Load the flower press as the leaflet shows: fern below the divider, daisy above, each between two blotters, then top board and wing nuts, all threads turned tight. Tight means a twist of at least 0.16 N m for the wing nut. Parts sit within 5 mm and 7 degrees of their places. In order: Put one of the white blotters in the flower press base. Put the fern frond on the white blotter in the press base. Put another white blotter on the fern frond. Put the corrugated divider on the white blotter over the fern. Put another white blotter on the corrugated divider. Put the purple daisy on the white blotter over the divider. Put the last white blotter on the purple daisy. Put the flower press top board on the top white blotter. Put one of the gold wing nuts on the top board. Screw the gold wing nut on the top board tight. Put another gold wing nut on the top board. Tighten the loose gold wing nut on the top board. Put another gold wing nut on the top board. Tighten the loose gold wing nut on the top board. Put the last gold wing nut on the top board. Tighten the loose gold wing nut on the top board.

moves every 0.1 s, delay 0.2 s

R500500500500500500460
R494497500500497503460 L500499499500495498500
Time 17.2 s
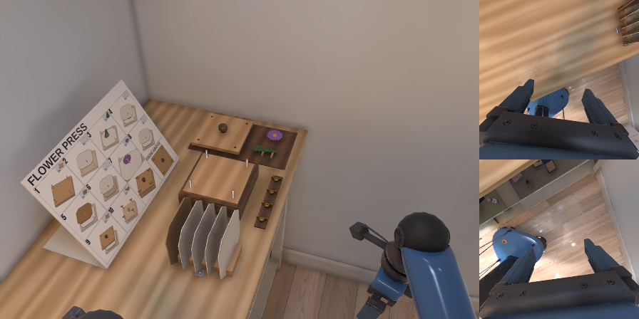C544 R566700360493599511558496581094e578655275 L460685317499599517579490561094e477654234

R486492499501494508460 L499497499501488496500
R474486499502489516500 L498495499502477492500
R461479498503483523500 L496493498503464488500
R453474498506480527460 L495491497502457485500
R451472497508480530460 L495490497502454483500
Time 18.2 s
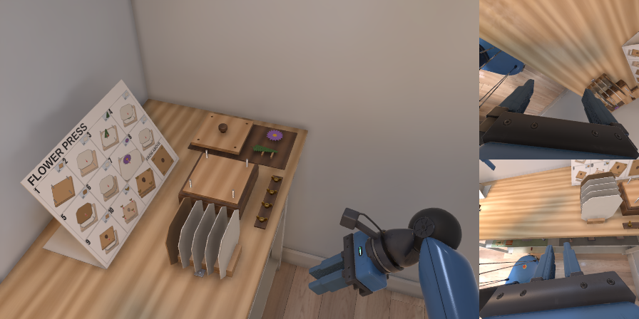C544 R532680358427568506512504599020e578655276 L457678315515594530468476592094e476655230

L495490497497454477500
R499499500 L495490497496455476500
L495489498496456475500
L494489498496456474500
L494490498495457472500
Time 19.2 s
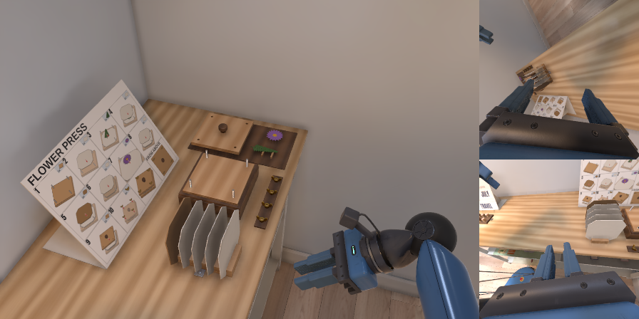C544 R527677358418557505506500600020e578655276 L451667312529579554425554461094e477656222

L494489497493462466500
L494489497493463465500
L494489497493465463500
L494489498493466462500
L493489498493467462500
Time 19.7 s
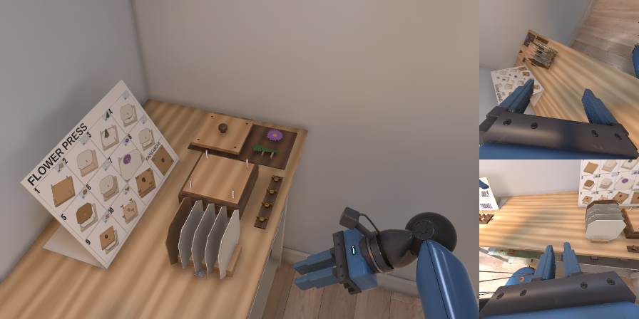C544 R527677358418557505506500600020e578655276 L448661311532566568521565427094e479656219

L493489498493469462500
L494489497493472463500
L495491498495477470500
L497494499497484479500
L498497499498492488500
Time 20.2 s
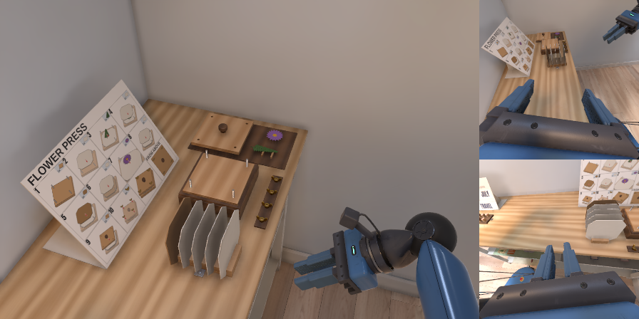C544 R527677358418558505506500600020e578655276 L444655310531553579588515455094e481656216

hold
L500500500
L500500500500500500500
L500500500
B501498501
B502493505
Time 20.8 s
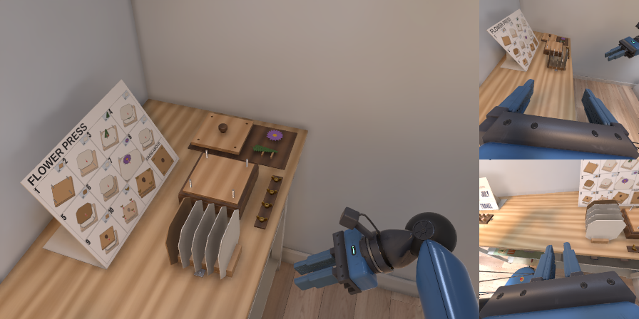C544 R527677358418558505506500600020e578655276 L443654309531550581594499465094e482656216

B504487510
B506480515
B508474519
B509468524
B511462528
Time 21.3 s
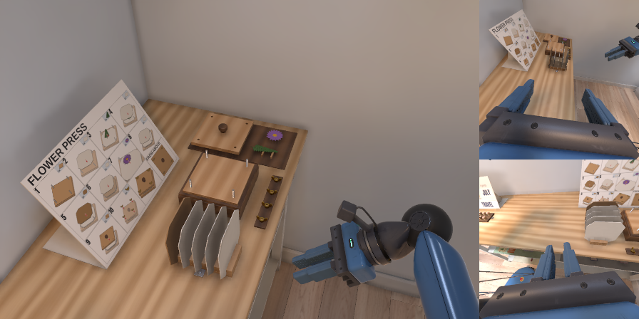C544 R527677362418558502503500600020e581655281 L445654310528550582595499468094e487656218

B514457532
B516452537
B517448540
B518443543
B520440545
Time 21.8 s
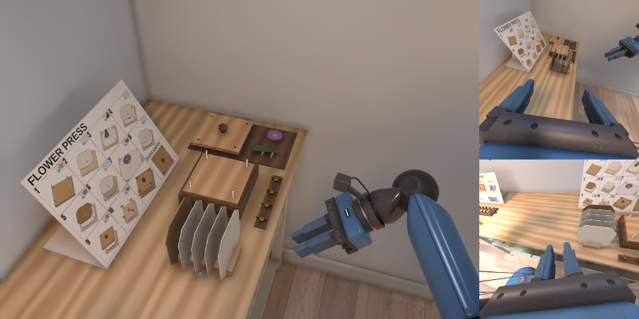C544 R527677375418558494492500600020e590655301 L452654314519550585598500479094e504656228

B521437547
B522435549
B522434551
B523433552
B523432551
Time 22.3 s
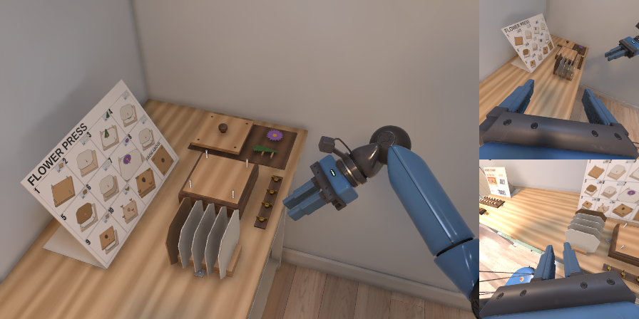C544 R525677398421557478473500596020e600655334 L463654324502550587600500498094e528656247

B522432551
B522433551
B522435550
B521437548
B520439546
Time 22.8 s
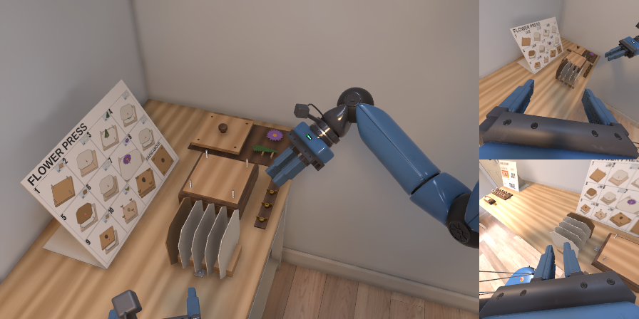C544 R518677421427557463455500589020e604655372 L471654336485550585598500518094e550656272

B519442543
B517447540
B516451538
B514456534
B512461529
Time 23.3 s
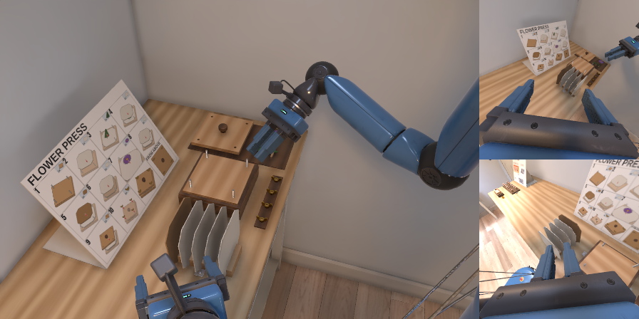C544 R508677438434557451440500580020e601655406 L476654347471550581594500534094e566656298

B510466525
B508472521
B506478517
B505485511
B503492506
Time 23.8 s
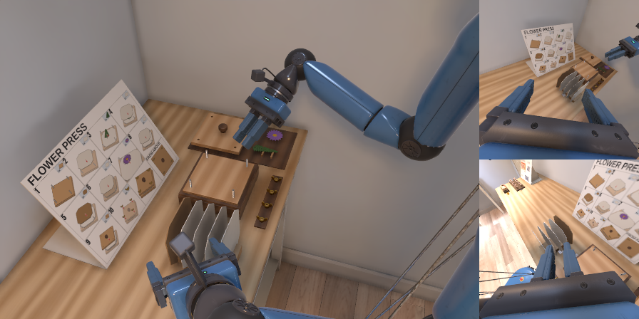C544 R501677448440557445433500574020e596655427 L478654354463550578590500543094e573656316

hold
hold
hold
hold
hold
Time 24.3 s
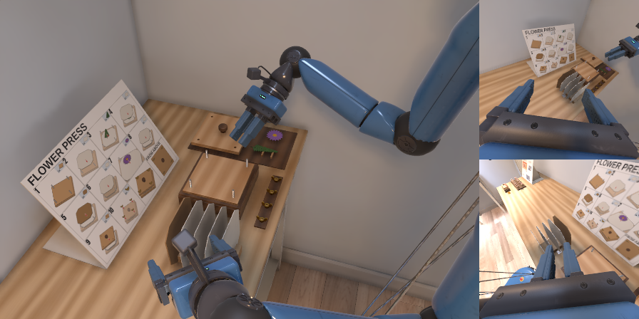C544 R500677449441558444431500573020e595655431 L478654355462550577589500545094e574656319

hold
hold
hold
hold
hold
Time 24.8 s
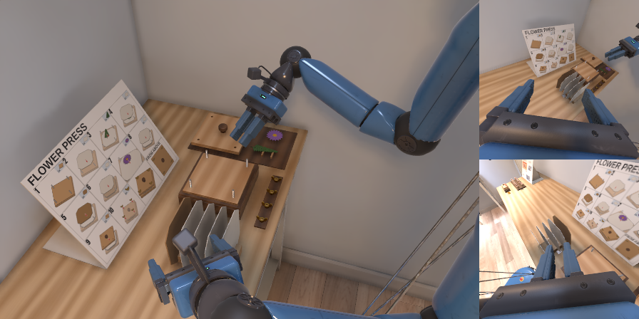C544 R500677449440557444431500573020e595655431 L479654355462550577590500545094e574656319

R500503500e500503500 L500503500e500503500
R500510501e500510500 L500510501e500510500
R500518501e500517500 L500518501e501517500
R500524500e501520499 L500524500e502520500
R500525499e501521499 L500524499e502520500
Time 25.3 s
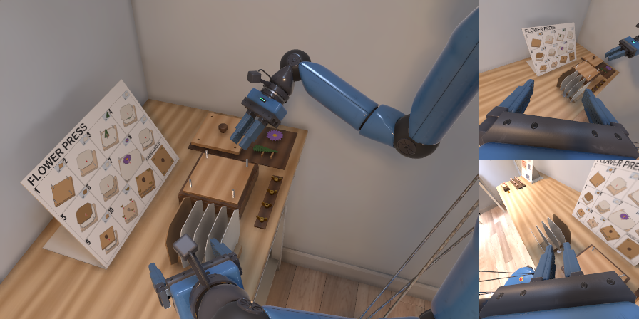C544 R500680449440558444431500573020e595657431 L479657355462550578590500545094e574658319

R500522499e500520500 L500522499e501520500
R500518500e500520500 L500519500e500520500
R501518500e500520500 L500518500e499520500
R501519500e500520500 L500519500e500520500
R500517500e500520500 L500516500e499520500
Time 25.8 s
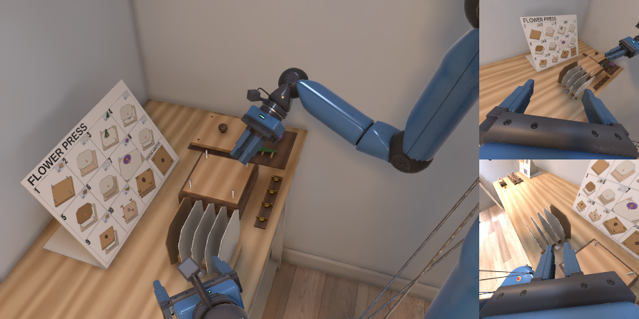C544 R500692449440557444431500573020e595668431 L479669355462550578590500545094e575669319

R500510500e499517501 L500510500e497517500
hold
hold
hold
hold
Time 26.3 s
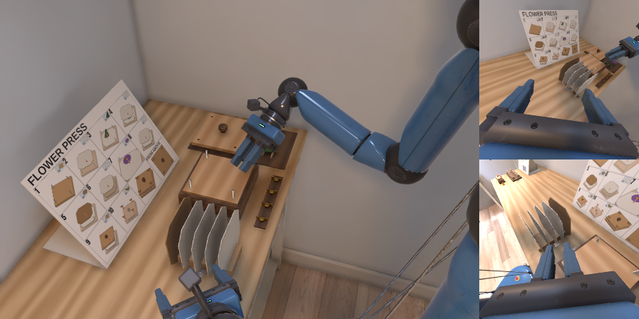C544 R500698449441558444431500573020e595677431 L478675355462550578589500545094e574678319

R500500500
R500502497500498500500
R500506491501493499500
R502510483502487499500
R503515475503482498500
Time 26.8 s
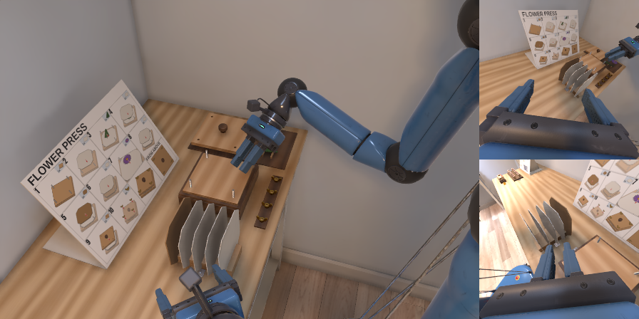C544 R500699448442558442429500571020e595676431 L479675355462550578590500545094e574678319

R503518471503479498500
R503518470503478498500
R503515475503481498500
R503511482502486499500
R502506490501491499500
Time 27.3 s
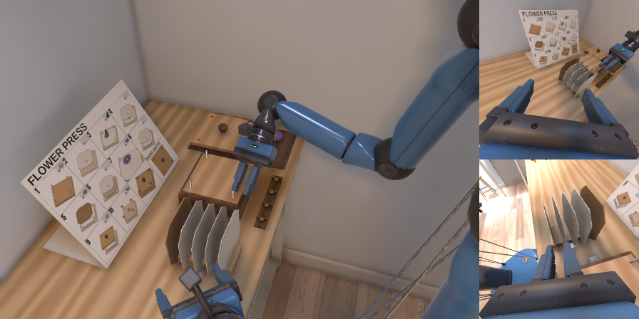C544 R501708434467563429409500541020e589675433 L478675355462550577590500545094e574678319

R501502496
hold
hold
hold
R499504496
R497508491
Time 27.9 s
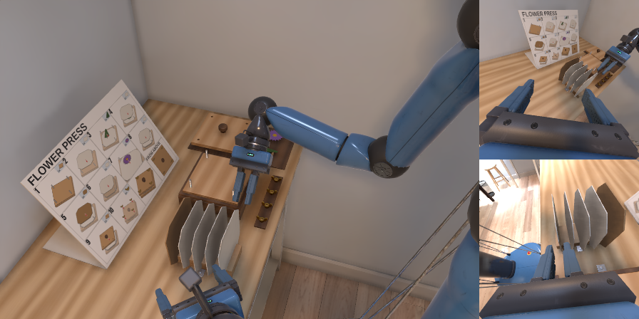C544 R502710430476564427405500531020e585675433 L478675355462550578590500545094e574678319

R496510487
R496511487
R497511488
R497508491
R498504495
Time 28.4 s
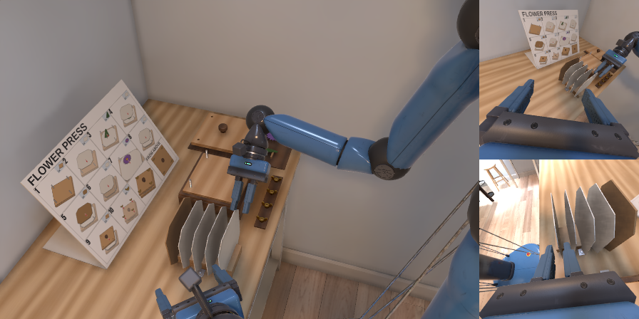C544 R500714425476564427405500531020e586675432 L478675355462550578590500545094e574678319

hold
hold
R500499501500500500480
hold
R500500500
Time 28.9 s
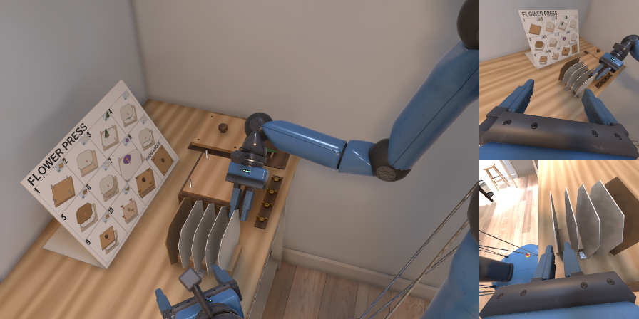C544 R500717423476564427405500531020e586675431 L478675355462550578590500545094e574678319

hold
hold
hold
hold
hold
R500489500
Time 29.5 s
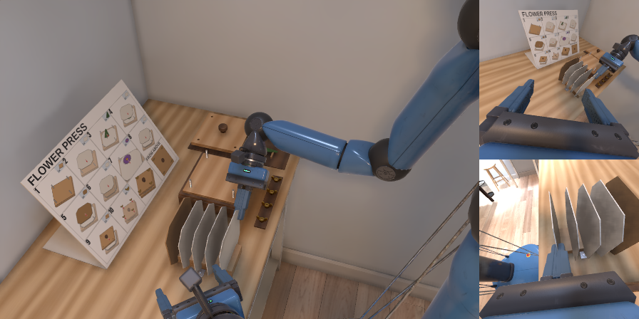C544 R500717423477564427405501531000e585675431 L479675355462550578590500545094e574678319

R500478500
R503466501501500504500
R507457502502500508500
R510452503503500510500
R511450504504500513500 L501499500
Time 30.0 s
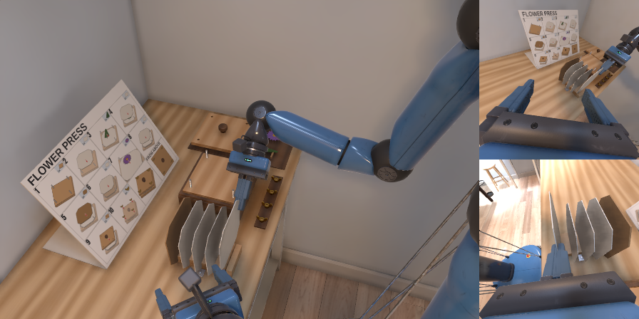C544 R500705423474564428405497531000e587675431 L478676355462550578590500545094e574678319

R509454513505500518500
R505463524507500522500
R498480539509500527500
R492498550510499530500
R490509554510499531500
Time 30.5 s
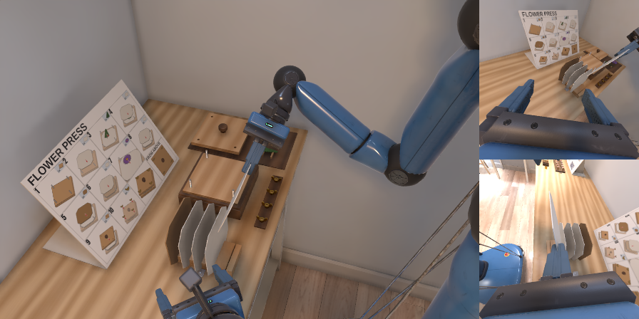C544 R504682431453560435412463529000e594676429 L479675355462550578590500545094e574678319

R490514553511499531500
R491521549513499529500
R493528545514499527500
R494534542515499525500
R495536539515499524500
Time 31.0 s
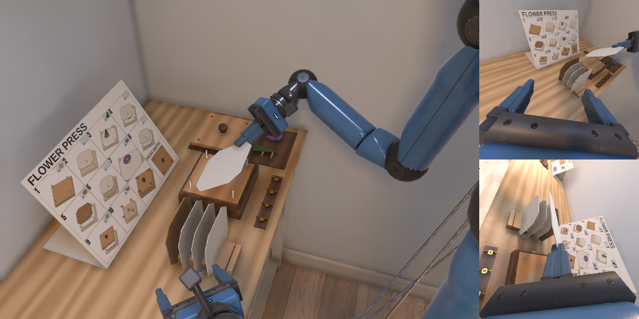C544 R500689459427538444447416513000e596676432 L479675355462550578590500545094e574678319

R495536536514498522500
R496534534513498520500
R497527527511499516500
R498518518508500511500
R499509509504500506500
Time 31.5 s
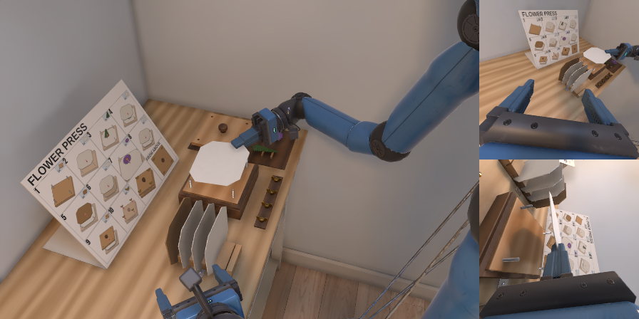C544 R497708479417517448486402489000e589673445 L479675355462550578590500545094e574678319

R500503503
hold
hold
R500509499
R500518500
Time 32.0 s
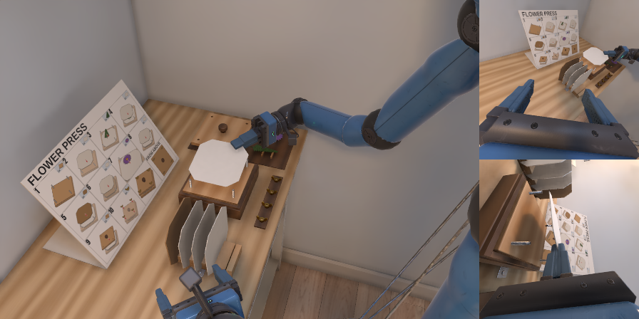C544 R497711482416514448494401484000e586670452 L479675355462550578590500545094e574678319

R500521500
R500519501
R500516500499500500500
R500511500499500500512
R500506500
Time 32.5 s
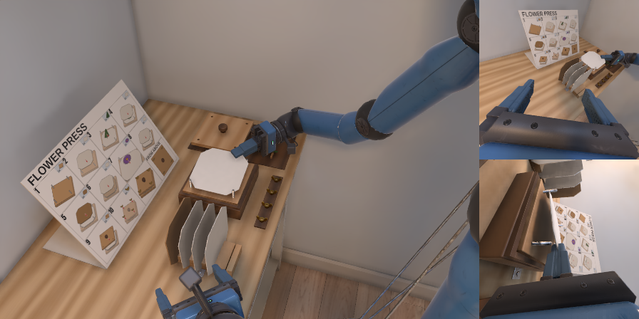C544 R497720482415513448494401484000e582667457 L479675355462550578590500545094e574678319

hold
hold
hold
hold
hold
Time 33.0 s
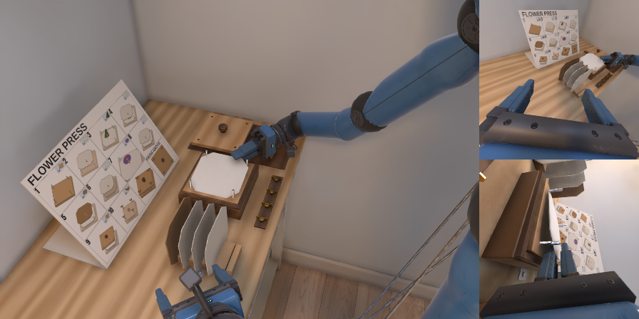C544 R497723482415513448494401485012e580664461 L479675355462550578590500545094e574678319

hold
R505500506502500499500
R510499512504500499500
R512494515506500498500
R510487514508500497540
R508480511512498495540
R505474508516496494540
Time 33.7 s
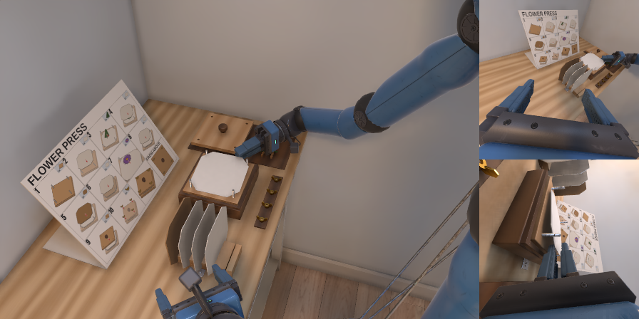C544 R499722486416516449493402481012e583666460 L478675355462550578590500545094e574678319

R506482509521491490540
R509498513526484484540
R512508518529479480500
R513511520531478479500
R514510522531479479500
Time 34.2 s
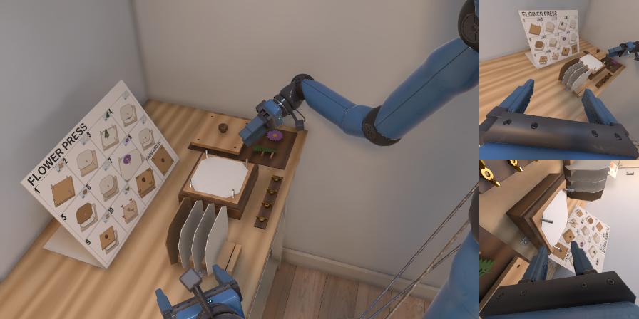C544 R504713492425544450483415451045e586669455 L479675354462550578590500545094e574678319

R514509522531480478500
R515508523531480476500
R515507525531481475500
R512515521525486480500
R507528513516492487500
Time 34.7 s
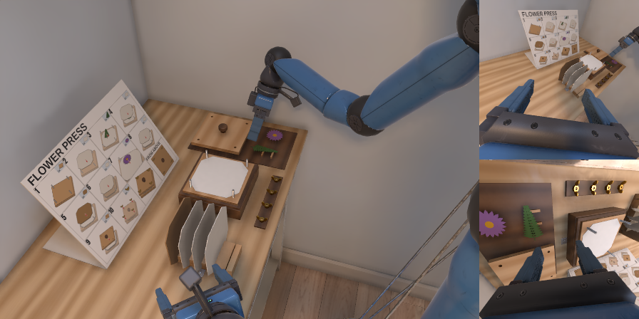C544 R512719505476594474488471405064e576664458 L479675355462550578590500545094e574678319

R504533506508496493500
R501526502
R500515500
hold
hold
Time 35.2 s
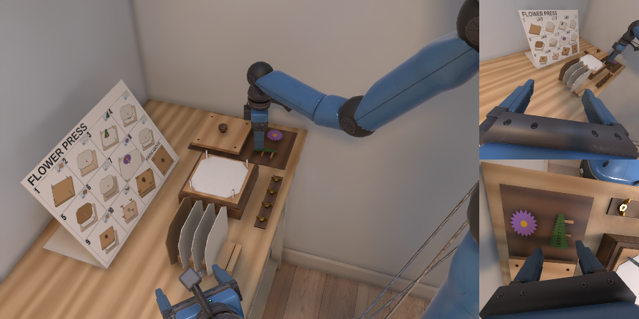C544 R516732512500600498499498400064e572663456 L479675355462550578590500545094e574678319

hold
hold
R500507500
R500513499
R500514499
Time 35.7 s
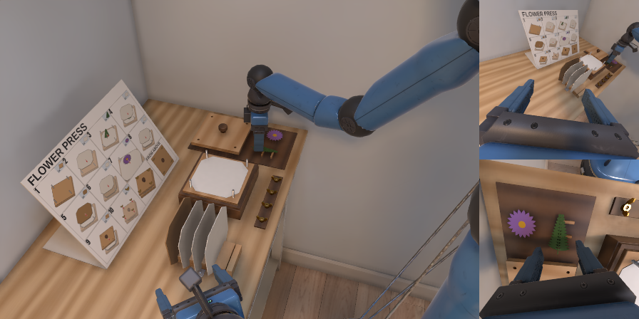C544 R516733511500600498499498400064e571663456 L479675355462550578590500545094e574678319

R500512499
R500511500
R500508499
R502504497
R503501495
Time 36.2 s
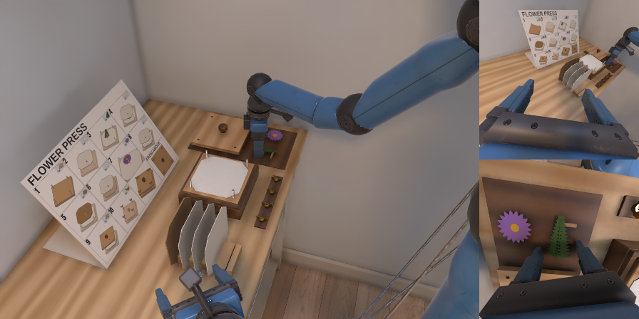C544 R516739511500600498499498400064e570663457 L479675355462550578590500545094e574678319

R504501493
R504501492
R504501492
R503501492
R503501492
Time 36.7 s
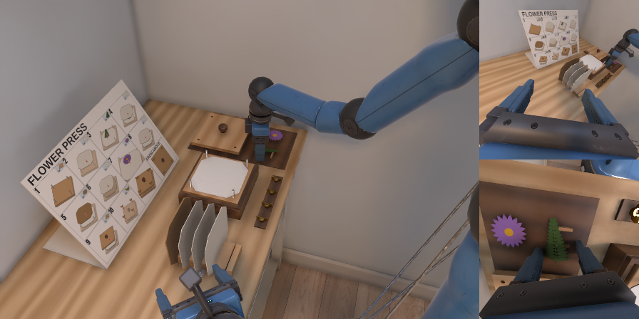C544 R517741509500600499499499400064e572665454 L479675355462550578590500545094e574678319

R503500493
R502500497
R501499501
hold
hold
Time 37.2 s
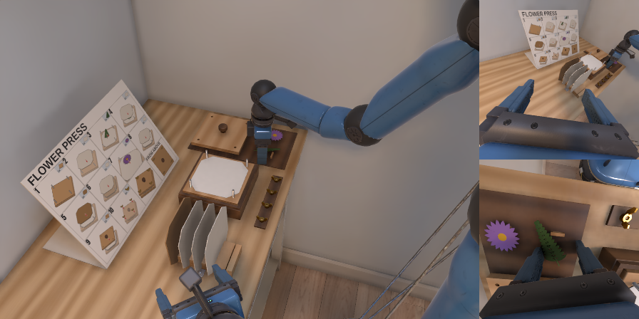C544 R518741505500600499499499400064e575667452 L479675355462550578590500545094e574678319

hold
hold
R501498503501500500500
R502496506502501500485
hold
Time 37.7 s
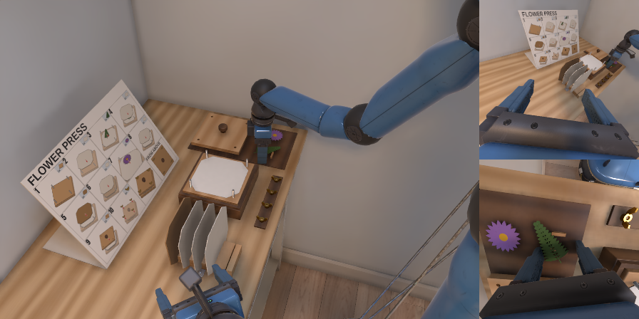C544 R518741506500600498499498400064e574666452 L479675355462550578590500545094e574678319

hold
hold
hold
hold
hold
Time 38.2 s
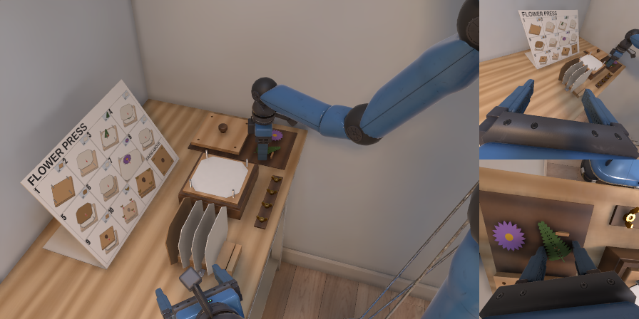C544 R519740507500600500498500400050e575666452 L479675355462550578590500545094e574678319

hold
R500490500500497500500
R499479499501492501500
R497471495502479503500
R494467490504466505500
R491468486504458505500
R489472483504455504500
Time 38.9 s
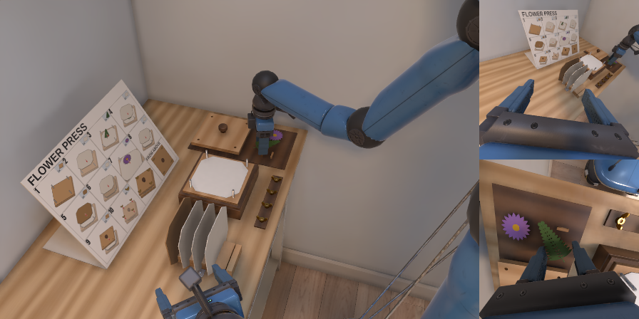C544 R518734507499600501508501400050e577668450 L478675355462550578590500545094e574678319

R485479480505455503500
R483485476505455501500
R482488474505455499500
R481490474505455499500
R481494473504456498500
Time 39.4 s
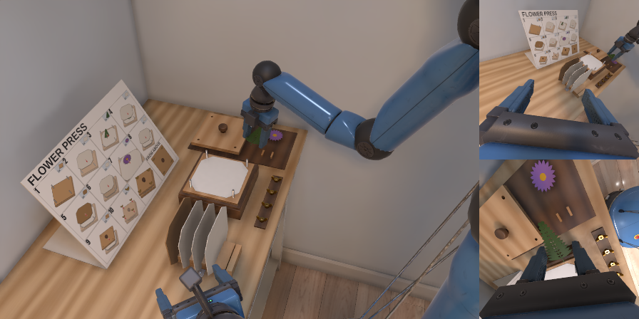C544 R512719498488599504577512437050e579671444 L479675355462550578590500545094e574678319

R481498472503456496500
R480500472503455495500
R480501472503455495500
R481505472501457495500
R481507474500460494500
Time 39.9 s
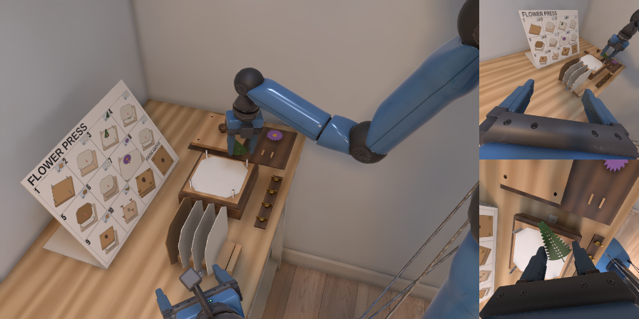C544 R502716483491600503598509518050e574670440 L479675355462550578590500545094e574678319

R486507480499469495500
R491505487499479497500
R496503493499489499500
R499500498500497500500
hold
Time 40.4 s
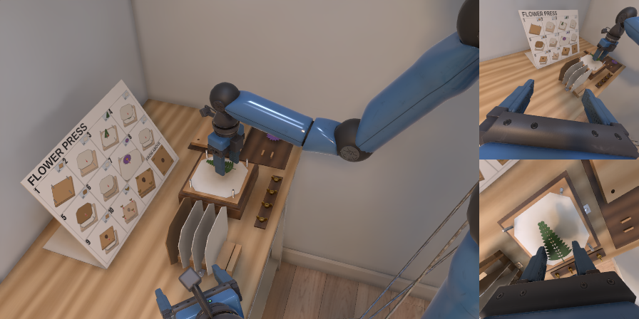C544 R493719470500600500563500578050e565666438 L478675355462550578590500545094e574678319

hold
R500505500
R499511501
R500515501
R500517501
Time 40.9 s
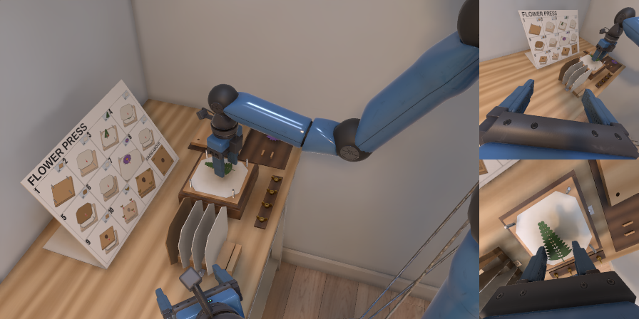C544 R492719469500600500558500581050e565666438 L479675355462550578590500545094e574678319

R500514500
R500508500500500501511
R500504500
hold
hold
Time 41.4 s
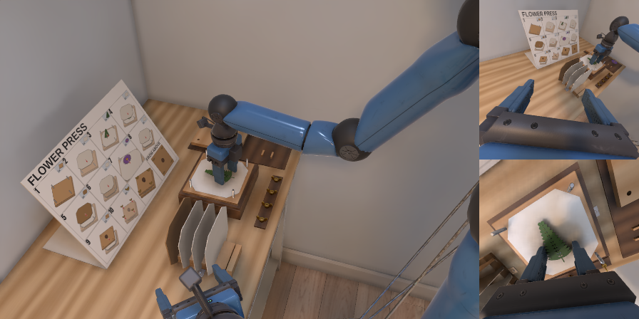C544 R491727469500600500558500581050e565666438 L479675355462550578590500545094e574678319

hold
hold
R500490500502500505500
R500479500504501511460
R501470498503507516460
R502466495500515518460
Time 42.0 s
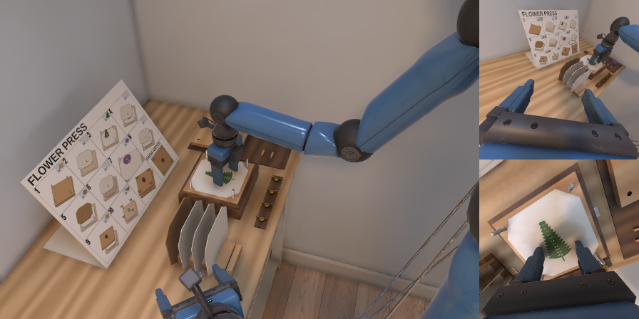C544 R491726469497600501558501581061e567667438 L478675355462550578590500545094e574678319

R502475492493527512466
R501489489484538505500
R500497488480544501500
R500498488479545498500
R501497487478544496500
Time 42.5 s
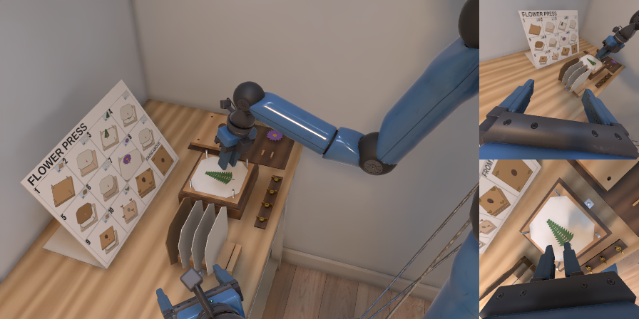C544 R492713467475597502579519559021e578672434 L479675355462550578590500545094e574678319

R502496487478544495500
R502496487478544493500
R502497487478544491500
R502497487479544489500
R501497488479543488500
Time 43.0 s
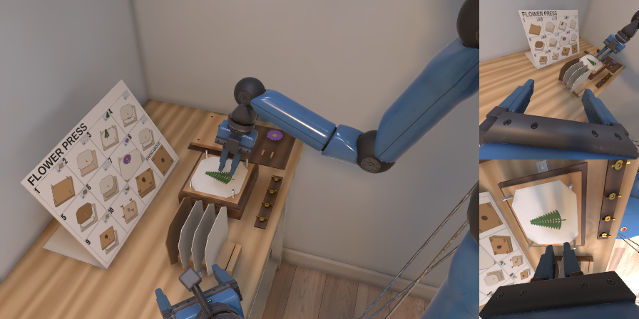C544 R493712459475595482591517463020e578672435 L479675355462550578590500545094e574678319

R501497488478542487500
R502496487478542485500
R502496487479541482500
R502496487479540481500
R501496487479540480500
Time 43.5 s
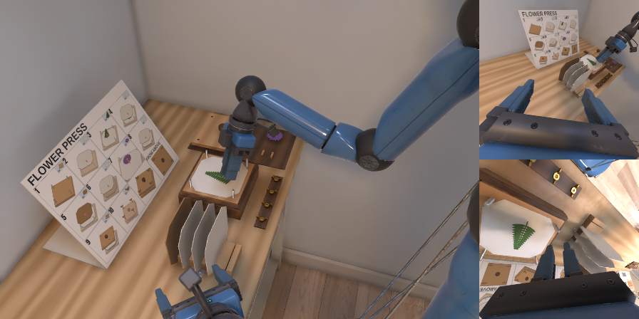C544 R493710452475590464533473410020e578672436 L478675355462550578590500545094e574678319

R501496488478539478500
R502496488479538477500
R502496488479538476500
R502496487479537474500
R501495487479535472500
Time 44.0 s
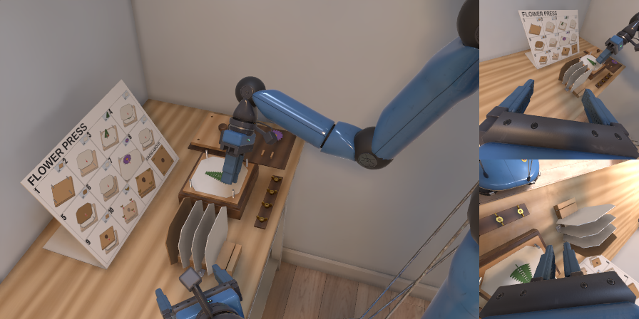C544 R494708445476582448451443434020e577672437 L479675355462550578590500545094e574678319

R501495487479534471500
R501496488479533470500
R501499487480530471500
R500502487483526474500
R500509488489516484500
